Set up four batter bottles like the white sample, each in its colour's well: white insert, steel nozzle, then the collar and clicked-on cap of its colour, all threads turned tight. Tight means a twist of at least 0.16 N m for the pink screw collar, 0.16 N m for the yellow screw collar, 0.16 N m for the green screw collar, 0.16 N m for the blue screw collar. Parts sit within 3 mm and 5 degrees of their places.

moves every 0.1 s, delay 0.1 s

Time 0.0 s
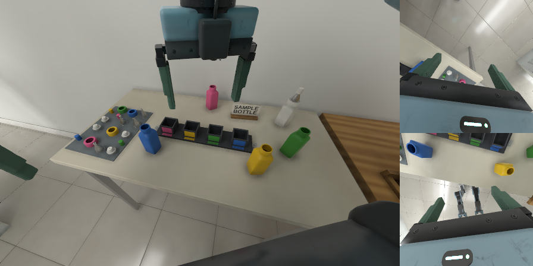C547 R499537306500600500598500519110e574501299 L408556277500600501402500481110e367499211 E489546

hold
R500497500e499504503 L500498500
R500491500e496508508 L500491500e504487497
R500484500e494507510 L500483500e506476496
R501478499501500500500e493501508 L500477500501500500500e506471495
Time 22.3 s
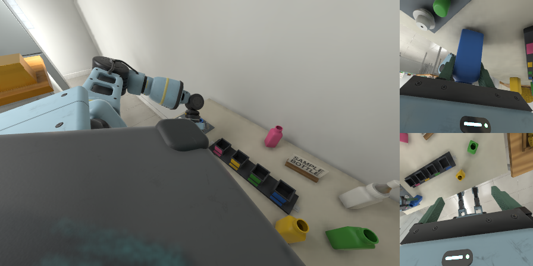C547 R578540261500600500552501414110e598520195 L486625342491576436599500486048e426547358 E558547

hold
hold
L500498500502500500500
L500488502508500499500
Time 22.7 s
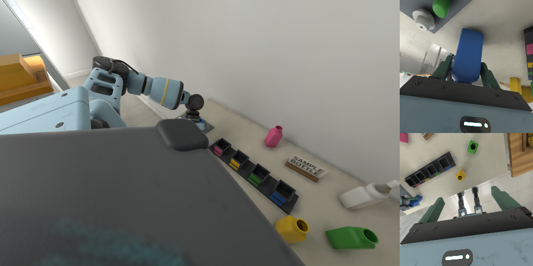C547 R578540261500600500552501414110e598520195 L486625342491576436599500486064e426547358 E558547

L501478504515500498500
L501473504518500497500
L501472504519500497500
L501472504519500497500
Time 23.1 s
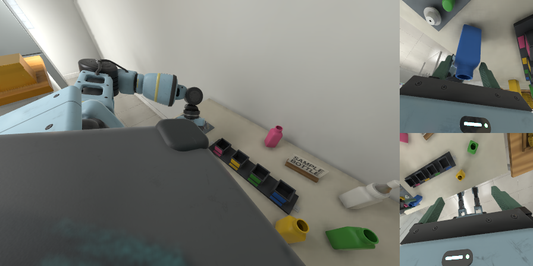C547 R578540261500600500552501414110e598520195 L487617343493587451599500486064e418547355 E558547

L501472505519500498500
L500472505518500498500
L500475504518500497503
L499493500518500498500
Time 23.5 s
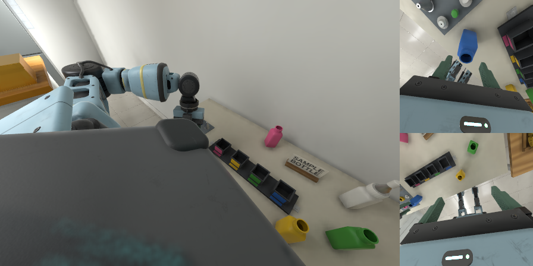C547 R578540261500600500552501414110e598520195 L487605345497598478599500486064e412548351 E558547

L498510496516500498500
L499512496509501499500
hold
hold
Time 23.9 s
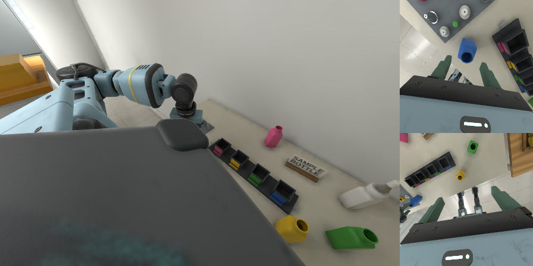C547 R578540261500600500552501414110e598520195 L486605345500600500599500486067e409549349 E558547

hold
hold
hold
L500512502500502500500
L500525504500503499500
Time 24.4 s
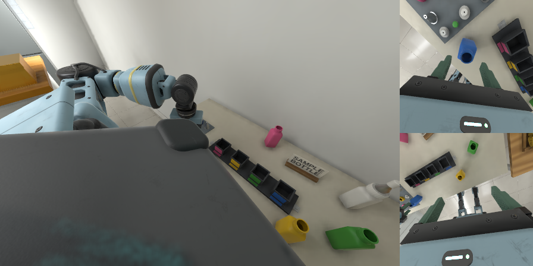C547 R578540261500600500552501414110e598520195 L486605345500600500599500486067e410549349 E558547

L499533503500503500500
L499534501
L500530500
L500522500
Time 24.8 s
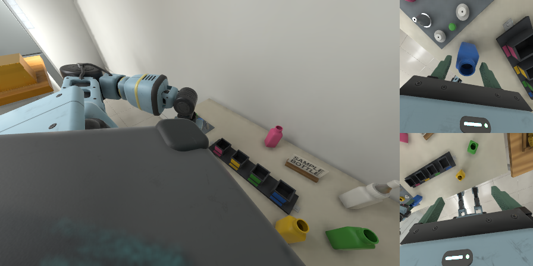C547 R578540261500600500552501414110e598520195 L486618346500600500598500482067e411549350 E558547

L500512499
hold
hold
hold
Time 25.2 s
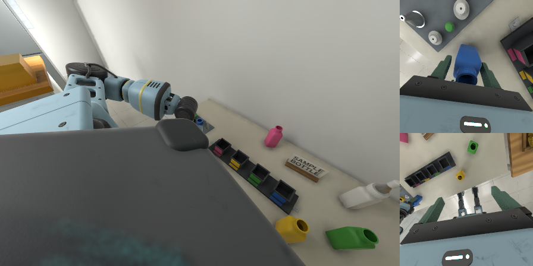C547 R578540261500600500552501414110e598520195 L486624346500600500598500482067e413549351 E558547

R505508485e505498479 L500500501500500500477
R510517470e509495459 L501498500
R513522459e507493448 L509487495500501500500
R514524456499500500500e503492443 L518476490500503500500e514497508
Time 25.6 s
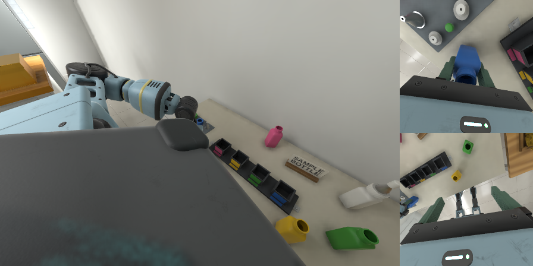C547 R581545253500600500552500414110e600520186 L487624345500600500598500482048e413549351 E558547

R514525455e500497443 L530477485500506500500
R514526455 L539484479500509500495
R514523456 L545485477500510500500
R515526455500500500500 L546486477499509500500
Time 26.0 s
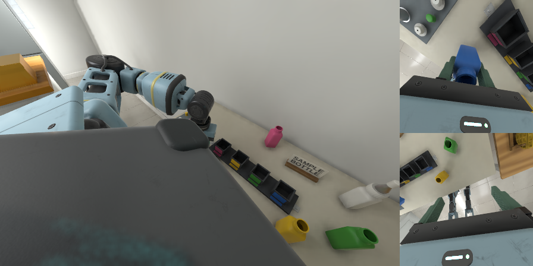C547 R587556233500600500552500415110e601520162 L501615338500600501596500472048e426545358 E558547

R515525455 L546487477499509500500
R514525455e487518450 L545489476500509499500
R514525455 L545491476500509499500
R514524455 L546493477500509500500e558489498
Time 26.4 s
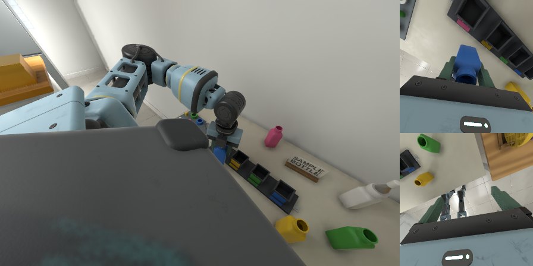C547 R593568213500600500552500415110e597530140 L521609328500600500591500459048e452540363 E558547

R514525456 L546496476500509500500e558490493
R513524457 L546498476500509500500e555492489
R511520463 L546498476500509499500
R508516472 L546500476500509499500
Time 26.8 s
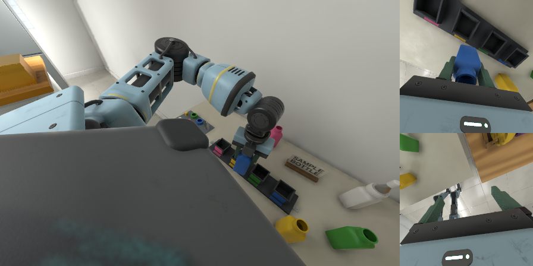C547 R599579192500600500552500415110e584539118 L544607316500600500584500445048e483536359 E558546

R505509485 L546501477500510500500
L546500477500510500500
L546500477500509499500e544501474
R500499500 L545500477500508499500e540501473
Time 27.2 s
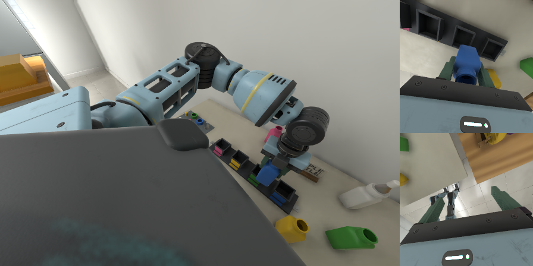C547 R600581188500600500552500415110e581540114 L564607305500600500575501434048e503536348 E558546

L538499480500507499500e531502476
L529499485500506499500
L515500493
hold
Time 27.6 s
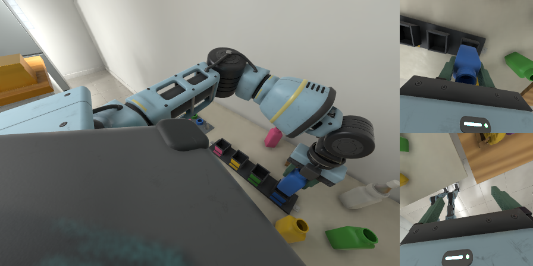C547 R600581188500600500552500415110e581540115 L577607299500600500569500428048e513537341 E558546

L500499501
hold
L500501500
L500510500500501500500
